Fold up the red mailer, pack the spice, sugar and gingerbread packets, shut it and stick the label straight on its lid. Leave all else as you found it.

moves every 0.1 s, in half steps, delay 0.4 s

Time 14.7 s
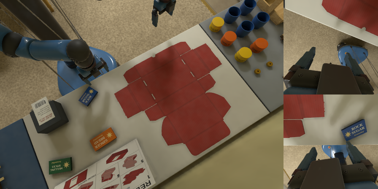C575 R443680324500600500424500435094e367640342 L521675399500600500424500435094e447641414

hold
R500494500 L500494500
R500480500e500482500 L500480500e500482500
R500464500e500464500 L500464500e500464500
R499452502e500456500 L500452500e500456500
R497450501e502458501 L498450499e503458499
R500454500e500460500 L500454500e502460501
R500460500e500460500 L500460500e500460500
R500466500e498460499 L500466500e497460501
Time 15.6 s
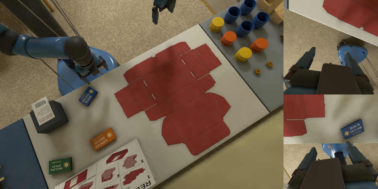C575 R443672324500600500424500435094e368634342 L522667399500600500424500435094e447635414

R500478500e497466501 L500478500e496466501
hold
hold
hold
L500498500
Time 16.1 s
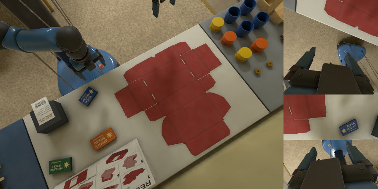C575 R443662324500600500424500435094e368623342 L522657399500600500424500435094e447624414

hold
R482502496500500500462 L485502487499500497462
R446508484501500498500 L456506454494500494500
R417510476503500497500 L435510430488500492500
R408512473 L427512423489500490500
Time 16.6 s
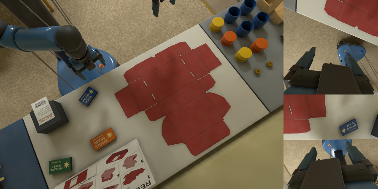C575 R443662324500600500424500435094e368623342 L521657399500600500424500435094e447624414

R410512472501500498500 L427512423489500490500
R413514475501502498500 L429514423488500492500
R415514476503502499500 L432514427489500494500
R413514475503500499500 L432514427491502495500
R413512475501500498500 L430514426
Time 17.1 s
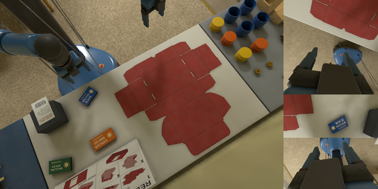C575 R423665318502600502424503435061e350629344 L505660382509599492424501435067e431629414

R411512475501500498500 L425514427
R411514475 L425514427
R414514473503500499500 L427516427501500503500
R431510479 L429516428504500506500
R467504491 L429514428508500509500
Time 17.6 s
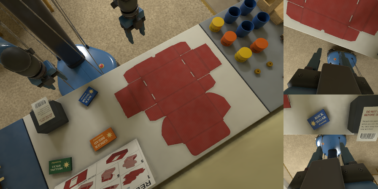C575 R396669310505600504424507435056e331631351 L484665359513598486424501435056e419631416

R494502498 L427514429509500509500
L427514429509500509500
L427514429511500512500
L425514428511500512500
L439510442509502509500
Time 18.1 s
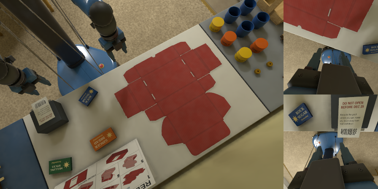C575 R384671306506600505424508436056e324631357 L465668341508599492424501435056e419630411

L469504473
L494500494
hold
hold
hold
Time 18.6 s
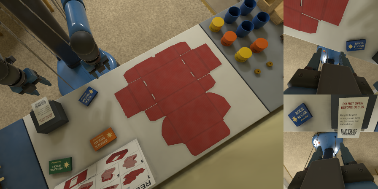C575 R384671306506600505424508436056e324631357 L449672325500600500423501436056e421628398

hold
B502504499
B505511498
B509519496
B512527494
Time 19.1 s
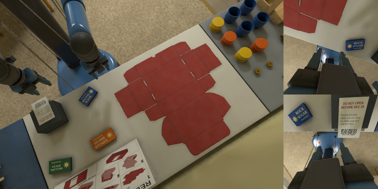C575 R385671306506600505424507436056e324631357 L449672325500600500423500436056e421628398

B516536493
B519542492
B522547490
B524552489
B526556489
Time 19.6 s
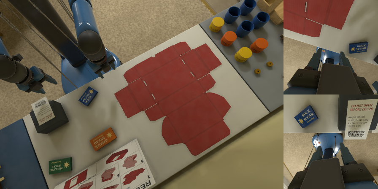C575 R395671309506600505423508437056e336631361 L460671327500600500422500437056e434628401

B527559488
B528561487
B528561487
B528560488
B527559488
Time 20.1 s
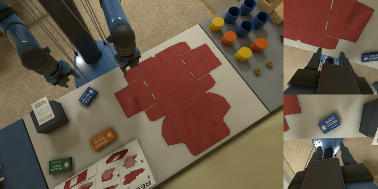C575 R423671317506600505420508440056e366631371 L489671331500600500420500441056e465628406

B526556488
B524552489
B522547491
B519541492
B515534493
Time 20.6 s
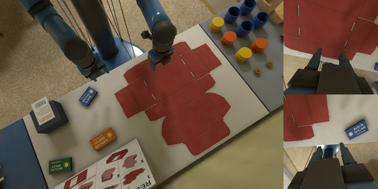C575 R455671323506600504417507444056e400631380 L521672335500600500417500445056e500628411

B512527494
B509519496
B505511498
hold
hold
